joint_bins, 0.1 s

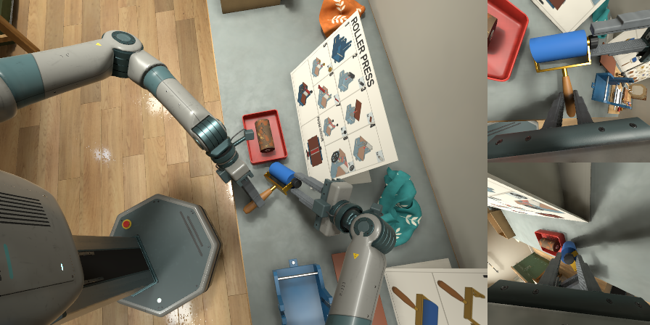R joints 59 38 -69 80 -71 68 -121, 633 -119 109, -13 70 -71, -55 -64 -53, 37. L joints 50 27 -80 108 56 -46 86, 514 -95 53, 13 -70 -71, 13 -69 71, 23. Torso joints 789. Base. Camera 458 -199 890, 9 26 -96, 87 -49 -5

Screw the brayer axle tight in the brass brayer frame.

128 128 128 128 127 129 122 74 128 128 128 128 128 128 128 0 128 128 128 128
